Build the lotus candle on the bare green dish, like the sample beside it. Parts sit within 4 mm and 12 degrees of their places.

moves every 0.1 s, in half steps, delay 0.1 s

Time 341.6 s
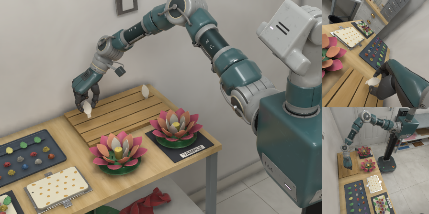C535 R428728587490599509416497446015t515526624i516567625m507545564r490542558l478541552e516638569

R516486474500468500500
R522490464497452501500
R528494456496438498500
R531498450496432498500
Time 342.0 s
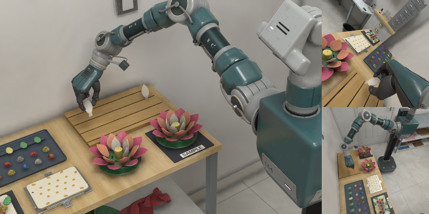C535 R431725581488599505435496424015t515526624i516567625m507545564r490542558l478541552e517640571

R532500448498428499500
R532498448499426497500
R532498446499428497500
R532498446497428497500e464522487
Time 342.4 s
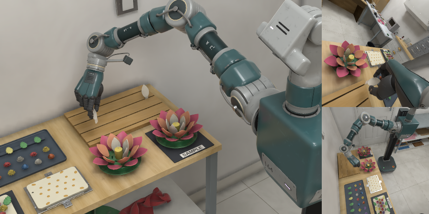C535 R437725569489599499483497401015t515526624i516567625m507545564r490542558l478541552e513645571

R532498446497428497500e461514479
R532498446499428497500
R532498446499428497500
R530496446501428498500
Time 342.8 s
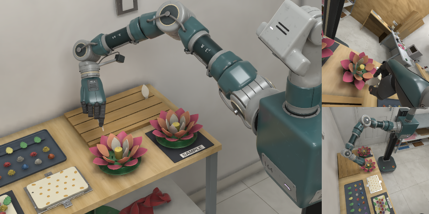C535 R444726558494600493537496407015t515526624i516567625m507545564r490542558l478541552e506645566

R530498446502428496500
R532498446502428496500
R532498448501430498500
R528498451501436498500
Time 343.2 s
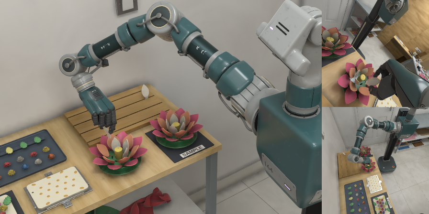C535 R450726546500600493580496440015t515526624i516567625m507545564r490542558l478541552e499641558

R524502460501448498500
R519506471501460498500
R512508483500476500500
R507508490500490500500
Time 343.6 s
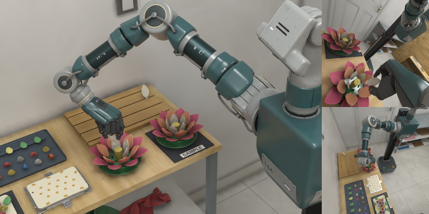C535 R454727538503600494596496473015t515526624i516567625m507545564r490542558l478541552e496638553

hold
hold
R504498500500500500500
hold
hold
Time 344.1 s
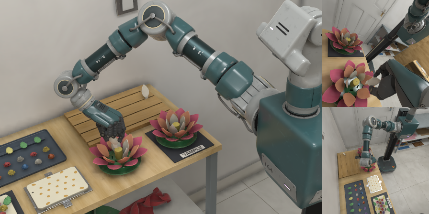C535 R454728538503600494597495475015t515526624i516567625m507545564r490542558l478541552e496638553

hold
R503502499
R502506501502500501500
R500516500
R499526502504502502500
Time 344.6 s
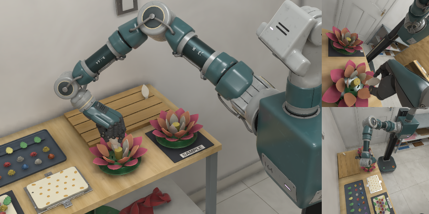C535 R454730538503600495597496475015t515526624i516567625m507545564r490542558l478541552e495639552

R499536502
R502542501
R503540499
R503532499
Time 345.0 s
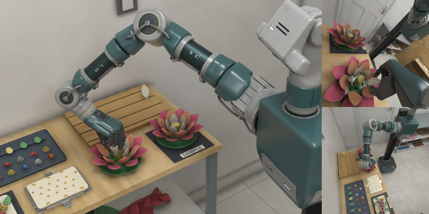C535 R454738539503600496597496474015t515526624i516567625m507545564r490542558l478541552e492643551

R503520499
R503510499
hold
hold
